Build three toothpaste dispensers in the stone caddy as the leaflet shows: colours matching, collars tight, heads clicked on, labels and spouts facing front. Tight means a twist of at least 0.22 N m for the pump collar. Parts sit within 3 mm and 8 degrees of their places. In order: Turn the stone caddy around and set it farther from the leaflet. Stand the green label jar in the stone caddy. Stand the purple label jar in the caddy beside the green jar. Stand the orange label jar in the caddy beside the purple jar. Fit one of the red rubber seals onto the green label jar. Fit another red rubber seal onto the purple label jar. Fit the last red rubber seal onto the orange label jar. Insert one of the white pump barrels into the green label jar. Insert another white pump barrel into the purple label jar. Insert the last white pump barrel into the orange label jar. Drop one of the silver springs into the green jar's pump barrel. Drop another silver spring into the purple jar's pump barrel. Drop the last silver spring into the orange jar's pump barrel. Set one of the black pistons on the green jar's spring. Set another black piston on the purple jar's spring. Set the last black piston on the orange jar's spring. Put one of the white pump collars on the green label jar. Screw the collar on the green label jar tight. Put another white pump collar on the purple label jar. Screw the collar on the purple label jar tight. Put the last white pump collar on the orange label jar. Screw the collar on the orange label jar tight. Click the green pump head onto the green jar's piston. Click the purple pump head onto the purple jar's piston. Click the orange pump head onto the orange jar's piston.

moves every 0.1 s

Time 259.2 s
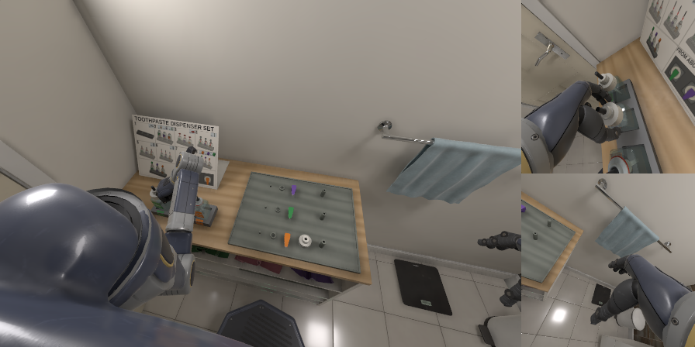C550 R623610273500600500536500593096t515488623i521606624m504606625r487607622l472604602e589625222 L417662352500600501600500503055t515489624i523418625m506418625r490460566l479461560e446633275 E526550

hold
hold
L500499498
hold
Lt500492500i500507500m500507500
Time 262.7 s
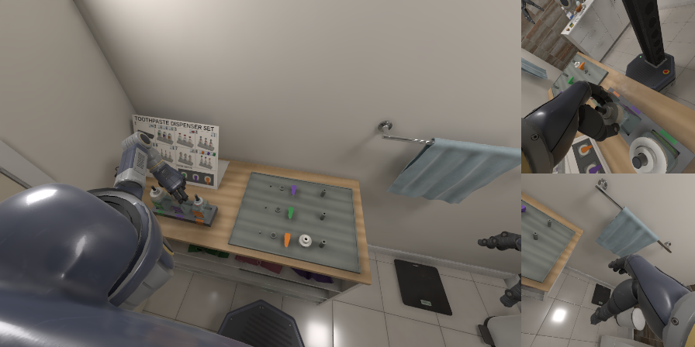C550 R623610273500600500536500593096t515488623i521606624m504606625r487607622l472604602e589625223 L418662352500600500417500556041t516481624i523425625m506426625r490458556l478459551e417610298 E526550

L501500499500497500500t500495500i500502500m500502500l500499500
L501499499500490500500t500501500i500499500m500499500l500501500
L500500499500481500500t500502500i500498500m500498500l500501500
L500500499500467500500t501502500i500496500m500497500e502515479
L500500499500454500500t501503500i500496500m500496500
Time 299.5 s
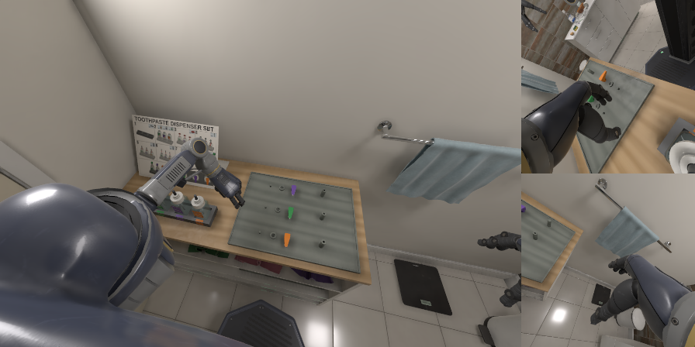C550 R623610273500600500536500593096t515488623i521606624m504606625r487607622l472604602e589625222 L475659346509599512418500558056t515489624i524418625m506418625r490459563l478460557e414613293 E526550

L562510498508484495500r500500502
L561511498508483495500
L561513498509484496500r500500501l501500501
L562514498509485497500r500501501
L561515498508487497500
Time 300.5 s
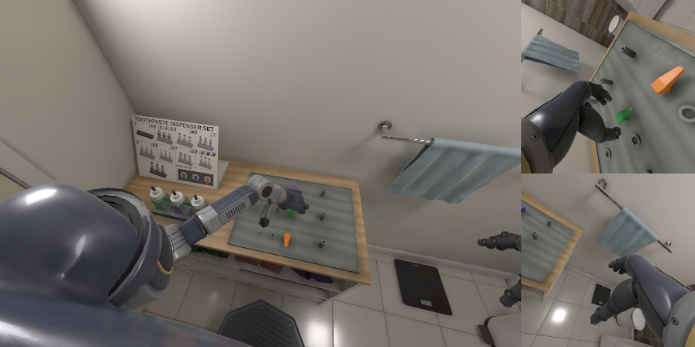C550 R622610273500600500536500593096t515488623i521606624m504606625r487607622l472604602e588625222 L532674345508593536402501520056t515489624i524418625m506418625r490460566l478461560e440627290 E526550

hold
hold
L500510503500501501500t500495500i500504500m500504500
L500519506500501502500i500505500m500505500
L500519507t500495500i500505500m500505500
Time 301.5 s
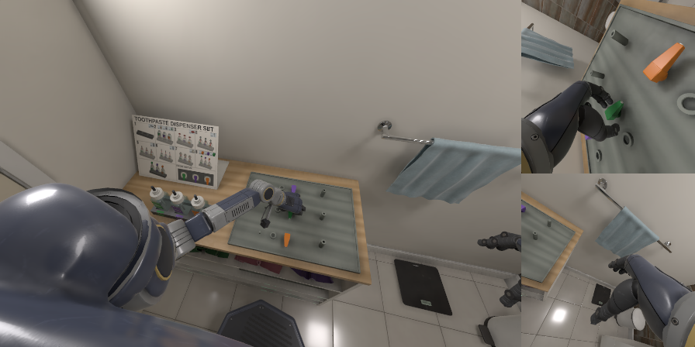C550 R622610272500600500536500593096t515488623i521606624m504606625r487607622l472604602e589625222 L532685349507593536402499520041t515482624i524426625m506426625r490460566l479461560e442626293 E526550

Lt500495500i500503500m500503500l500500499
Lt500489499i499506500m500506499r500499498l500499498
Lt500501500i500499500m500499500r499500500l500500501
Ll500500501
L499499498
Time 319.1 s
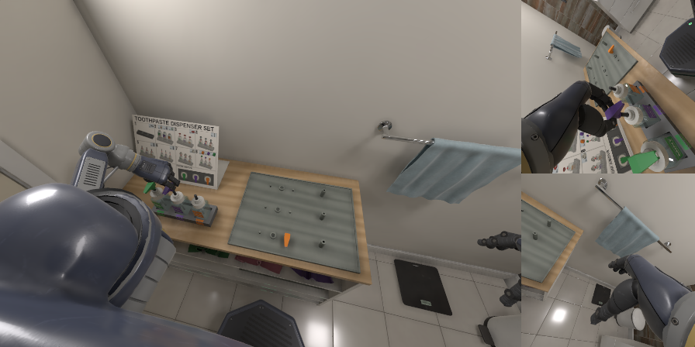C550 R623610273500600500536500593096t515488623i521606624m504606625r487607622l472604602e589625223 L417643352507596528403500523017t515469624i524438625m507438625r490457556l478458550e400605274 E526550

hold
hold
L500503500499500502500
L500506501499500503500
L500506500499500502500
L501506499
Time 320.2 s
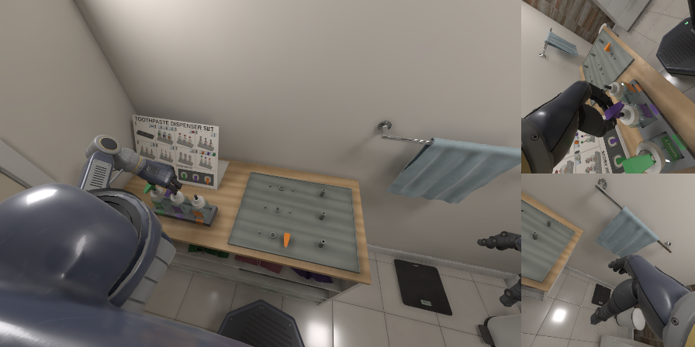C550 R623610273500600500536500593096t515488623i521606624m504606625r487607622l472604602e589625223 L417648352504596527403498523016t514469624i523438625m507438625r490457556l478458550e400607275 E526550

L499507500
L499504500
L499501499t504480493i499510497
L499498499
L499496499
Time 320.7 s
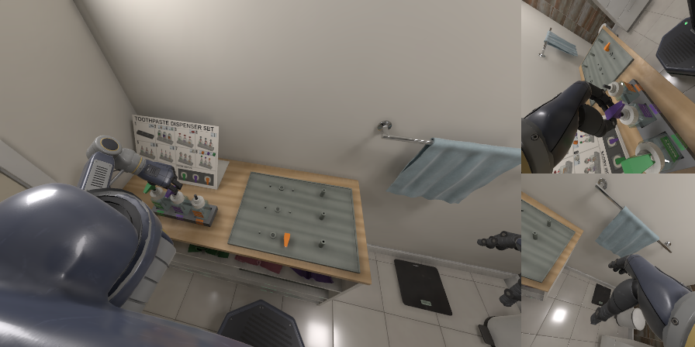C550 R623610273500600500536500593096t515488623i521606624m504606625r487607622l472604602e589625223 L417648352504596527403498523017t516469624i524438625m507438625r490457556l478458550e401607275 E526550

L499496499
hold
hold
hold
L501500499500499500500t501489497i499506498m499505498
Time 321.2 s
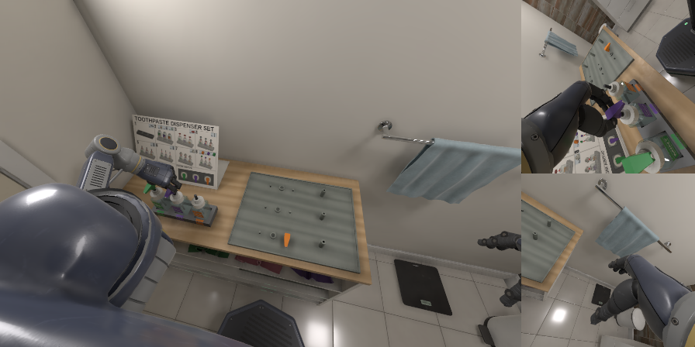C550 R623610273500600500536500593096t515488623i521606624m504606625r487607622l472604602e589625223 L417647352504596527403498523017t516470624i524437626m507438625r490457556l478458550e401606275 E526550

L501502499t499500500i500501500m500501500
Lt500501500i500498500m500499500
Lt500502500i500497500m500497500
Lt500503500i500496500m500496500
L500497499t500508500i500492500m500491500r500501502l500501501
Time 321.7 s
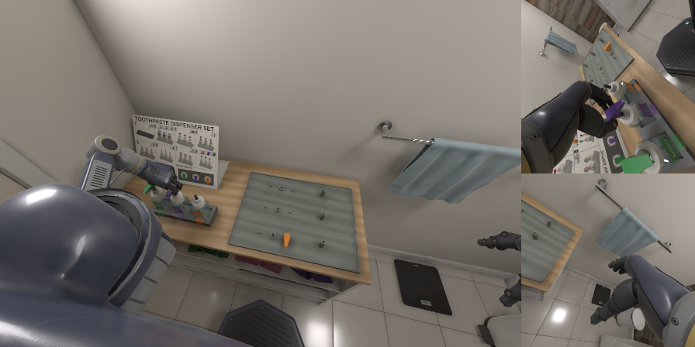C550 R623610273500600500536500593096t515488623i521606624m504606625r487607622l472604602e589625223 L417648352504596526403498522025t516474624i524433626m507434626r490457556l478458551e401607274 E526550

L504484498i500492500m500492500r500503503l501502505e495494500
L512472496500501500500t499505500r500502506l500501504e494492500
L531476490498501500500r500501504l501502504e500501498
L549488484497500500500l500501504e508511495
L558499482497499500500r500500502l501501504e513516495
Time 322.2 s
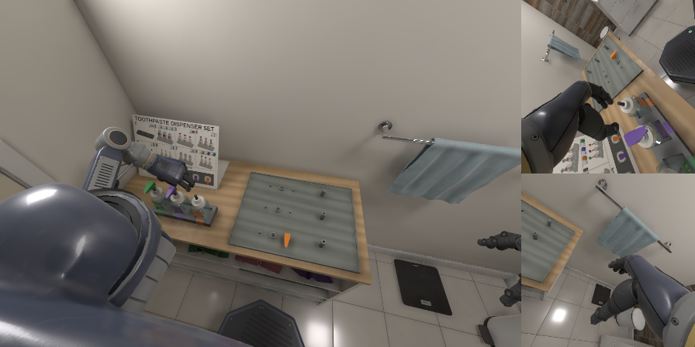C550 R623610273500600500536500593096t515488623i521606624m504606625r487607622l472604602e589625223 L434639348503597524403498523038t515480624i524426626m507427625r490460562l478461557e401607273 E526550

L559506483496499500500r500500502e515518497
L559512483496500499500r500500502e517518500
L558514483496500499500r500500502e518517501
L557515483496500500500r500500502e519516503
L557517483496500500500e520516504
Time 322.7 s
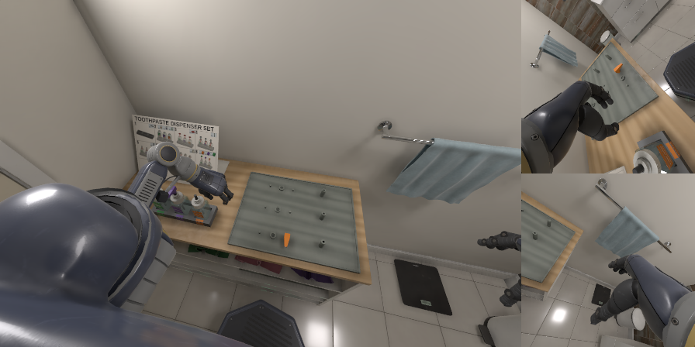C550 R623610273500600500536500593096t515488623i521606624m504606625r487607622l472604602e589625223 L466646338503599516403499522039t515480624i524426626m507427625r490460565l479461559e410617273 E526550

L557519483496500499500e521515505
L556519483495499499500
L555520483495499500500
L555521484496500500500
L555523484497500499500
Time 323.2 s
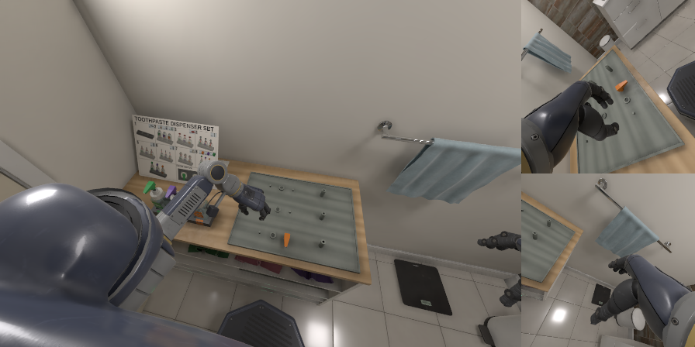C550 R623610273500600500536500593096t515488623i521606624m504606625r487607622l472604602e589625223 L497658329503600507402501521039t515480624i524426626m507427625r490460566l479461559e422624277 E526550

L554524484497500499500
L553524484497500500500
L549525485498499500500
L539523489
L527520492500500499500e512501508
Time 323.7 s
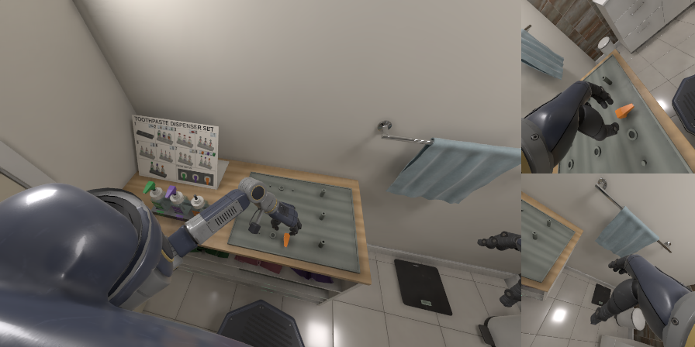C550 R622610273500600500536500593096t515488623i521606624m504606625r487607622l472604602e589625223 L523672321502600502402502521039t515480624i524426626m507427625r490460566l479461559e435628283 E526550

L513511496
hold
hold
hold
L499500500
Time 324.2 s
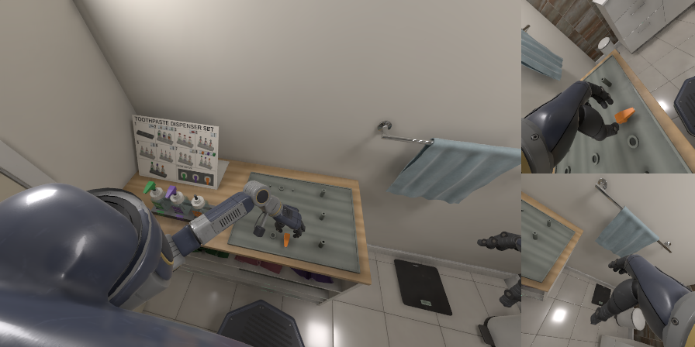C550 R622610273500600500536500593096t515488623i521606624m504606625r487607622l472604602e589625223 L526674320503600502402502521039t515480624i524426626m507427625r490460566l479461559e437629284 E526550

L500506500500500500500
L500515500499500501500
L499519500
L499519500
L499515500500500500500
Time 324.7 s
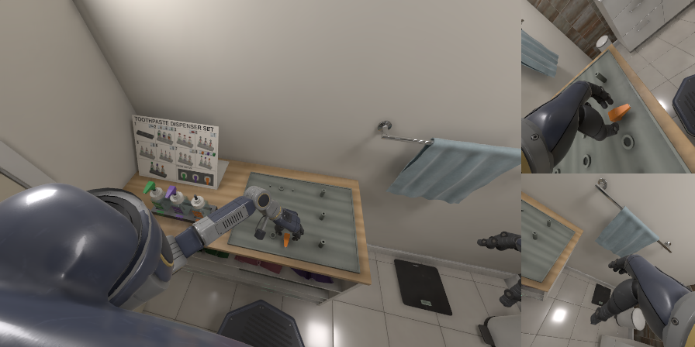C550 R622610273500600500536500593096t515488623i521606624m504606625r487607622l472604602e589625222 L526682321502600501402501521039t515480624i524426626m507427625r490460566l479461559e438629283 E526550

L499511499
L499507499
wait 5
L499499500
hold
hold
hold
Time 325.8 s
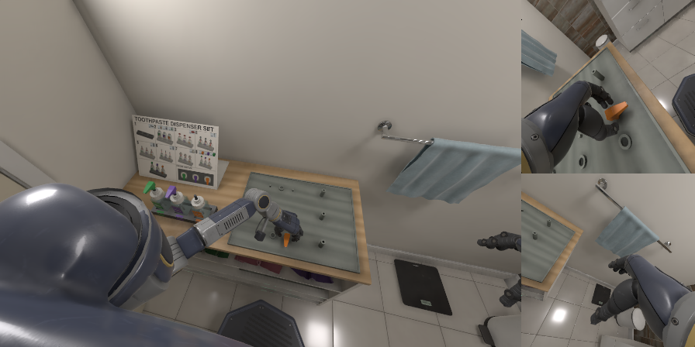C550 R622610273500600500536500593096t515488623i521606624m504606625r487607622l472604602e589625222 L526685321502600501402501521039t515480624i524426626m507427625r490460566l479461559e439629283 E526550

Lt500492500i499509500m500509500
Lt500488500i499513500m500512500
Lt500488500i500513500m500512500
Lt500494500i500507500m500506500
Lt500498499i500503499m500503499
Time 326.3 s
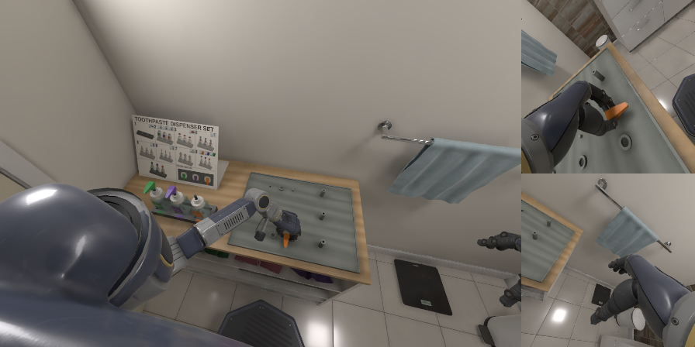C550 R622610273500600500536500593096t515488623i521606624m504606625r487607622l472604602e588625223 L526684321502600501402501521019t515471625i524437627m507438627r490460566l479461559e439629283 E526550

Lt501489496i499506497m499506496r500500498l500499499
Lt502481493i498510496m499509495r500500497l500500497
Lt502479493i498511496m499510495l501500497
Lt502479493i498512496r500500497l501500497
Lm499511496r500500497
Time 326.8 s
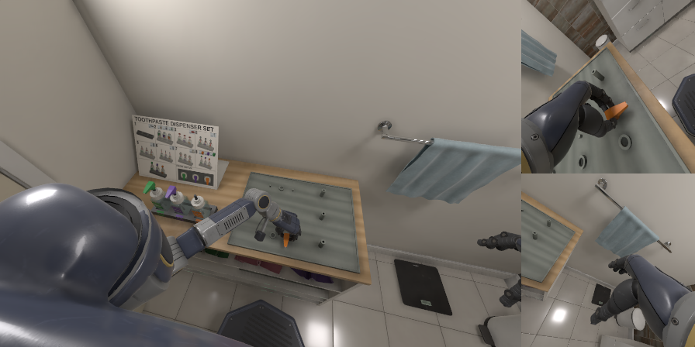C550 R622610273500600500536500593096t515488623i521606624m504606625r487607622l472604602e589625222 L526685321502600501402501521017t515470624i524438625m506438625r490460562l479461555e439629283 E526550

Ll500500498
Lr500500497l500500498
hold
L495492501r500499497l500499498
L489477502
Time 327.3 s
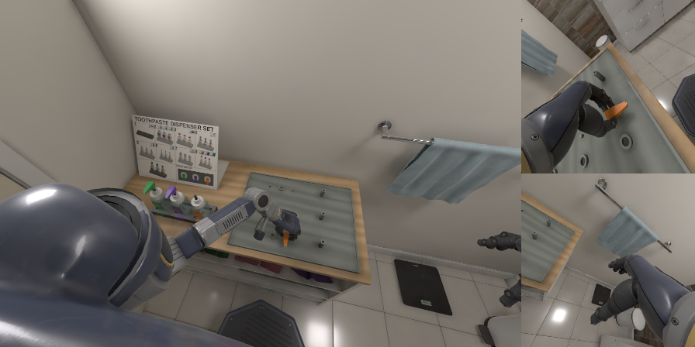C550 R622610273500600500536500593096t515488623i521606624m504606625r487607622l472604602e588625222 L524682321502600501402501521017t515470624i524438625m506439625r491459558l479460552e438629283 E526550

L476466507
L460464511499500501500r499499499l500499499e479493500
L448467514498501501500e474490501
L443470516498501501500e474489500
L443471517r500498499l500499499e474488501
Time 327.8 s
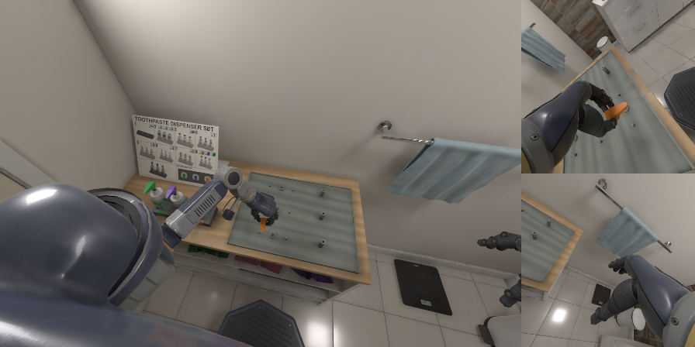C550 R623610273500600500536500593096t515488623i521606624m504606625r487607622l472604602e589625222 L500664329501600500402501521017t515470624i524438625m506439625r490458556l478459551e427626281 E526550

L442473517498501501500
L441474517497501501500
L441475517
L441476517498500501500
L441477517498501501500e476477508
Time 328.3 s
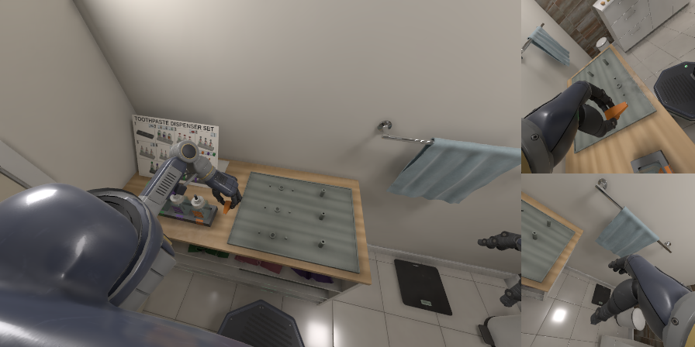C550 R623610273500600500536500593096t515488623i521606624m504606625r487607622l472604602e589625223 L468650339500600496403500522017t515470624i524438625m506439625r490457556l478458550e414617282 E526550

L441479517e476475509
L441480517499500501500
L447485515499500501500
L458493512
L473498508
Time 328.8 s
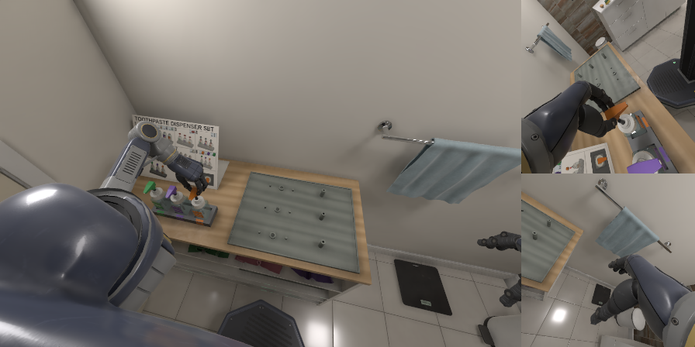C550 R623610273500600500536500593096t515488623i521606624m504606625r487607622l472604602e589625222 L440643347499600495403500523017t515470624i524438625m506439625r490457556l478458550e405606286 E526550

L489499502
hold
hold
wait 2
L501500499
hold
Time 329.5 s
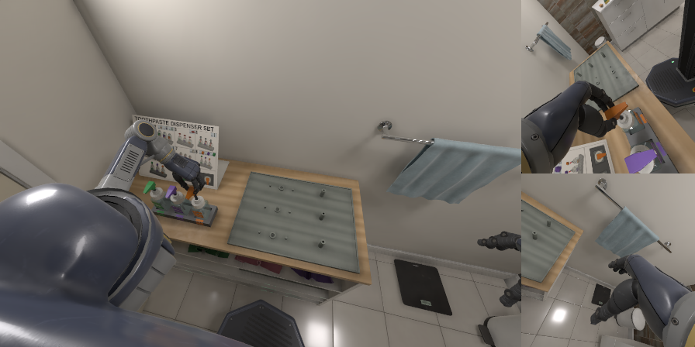C550 R623610273500600500536500593096t515488623i521606624m504606625r487607622l472604602e589625222 L439643347499600495403500523017t515470624i524438625m506439625r490457556l478458550e404606286 E526550

hold
hold
L501502499500502502500
L502505499500503503500
L501506499
L500506499
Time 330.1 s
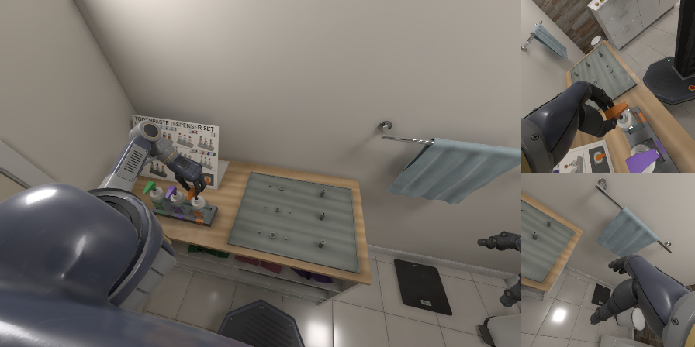C550 R623610273500600500536500593096t515488623i521606624m504606625r487607622l472604602e589625222 L439645348496600495403497525017t515470624i524438625m506439625r490457556l478458550e404606287 E526550

L500506499
L500507498
L500507498e499499500
L499507499t501480493
L499508500
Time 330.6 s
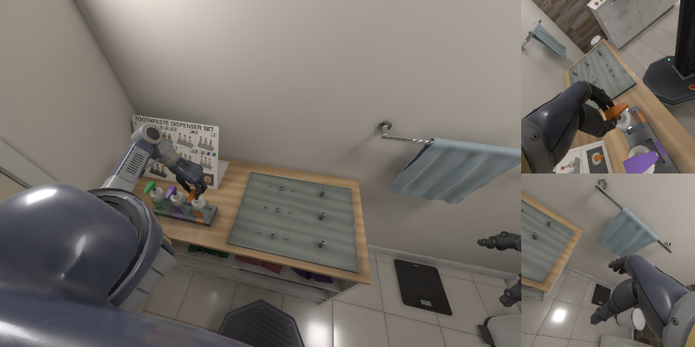C550 R623610273500600500536500593096t515488623i521606624m504606625r487607622l472604602e589625223 L439647348496600495403497525016t515470624i524438625m506439625r490457556l478458550e404606287 E526550

hold
L499504499
L499500499
L499498499
L499496499
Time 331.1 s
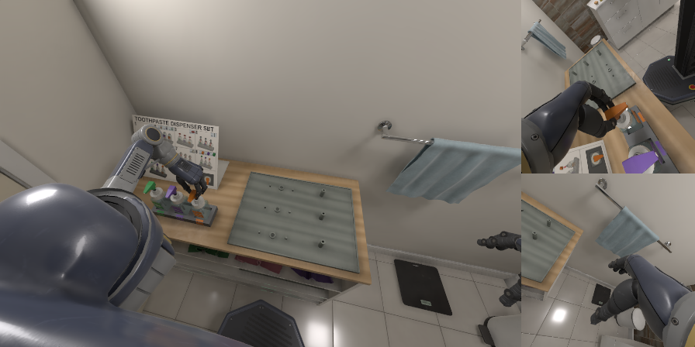C550 R623610273500600500536500593096t515488623i521606624m504606625r487607622l472604602e589625223 L439648348496600495403497525017t514470624i524439625m506439625r490457556l478458550e404606287 E526550

L499495499
hold
hold
hold
L501501499500499500500t501484496i499508498m500508497
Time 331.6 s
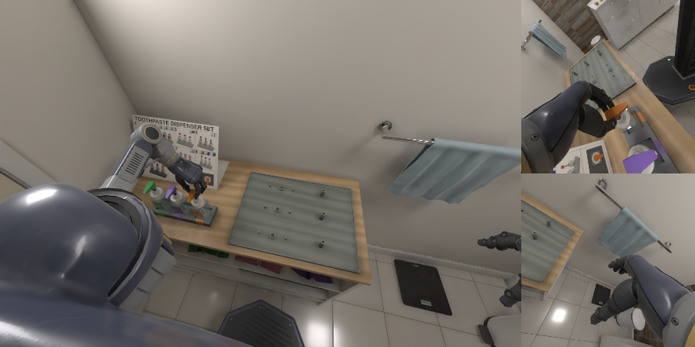C550 R623610273500600500536500593096t515488623i521606624m504606625r487607622l472604602e589625222 L439647347496600495403497525017t514470624i524439625m505439625r490457556l478458550e404606287 E526550

L501502499t500495499i499503499m500503499
L500501499t500501500i500499500m500499500
L500500499500501500500t500502500i500498500m500498500
Lt500503500i500497500m500497500
L500497498500499500500t500503500i500496500m500496500
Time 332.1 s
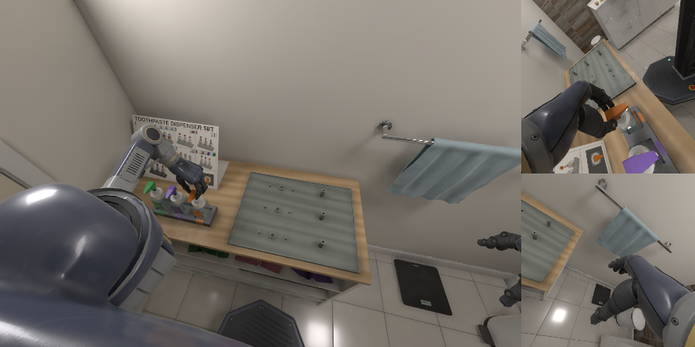C550 R623610273500600500536500593096t515488623i521606624m504606625r487607622l472604602e589625222 L440648348496600495403498525022t514473624i524436626m506436626r490457556l478458550e405606287 E526550

L501484494500497500500t501507500i500491500m500490500r500502504l500502504
L504470488500495500500t501505500i500492500l500501503
L510465475501489500500r500502507l501502505
L516468463501483499500t500501500r500501504l501501503e499513464
L517477462501484499500m501500500r500500504
